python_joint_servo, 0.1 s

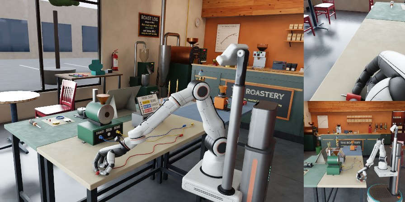R joints -48 19 114 -79 15 134, 522 501 -1, 2 55 -83, 99 -12 -5, 0, tips 25 51 154, 26 82 156, 9 62 92, -14 58 82, -30 58 74. Torso joints 347. Base. Camera -329 1309 691, 53 -81 -24, -83 -56 4
arm.servo_j([-0.839, 0.323, 1.986, -1.378, 0.254, 2.331])
arm.gripper.move(0.000)
arm.move_thumb(0.025, 0.051, 0.154)
arm.move_index(0.026, 0.082, 0.156)
arm.move_middle(0.009, 0.062, 0.092)
arm.move_ring(-0.014, 0.058, 0.082)
arm.move_little(-0.030, 0.058, 0.074)
torso.move(0.347)
base.move(0.000, 0.000, 0.000)

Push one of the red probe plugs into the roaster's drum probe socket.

arm.servo_j([-0.842, 0.289, 1.998, -1.381, 0.278, 2.338])
arm.move_thumb(0.026, 0.058, 0.151)
arm.move_index(0.027, 0.075, 0.153)
arm.move_middle(0.009, 0.063, 0.089)
arm.move_ring(-0.015, 0.059, 0.081)
arm.move_little(-0.030, 0.059, 0.072)
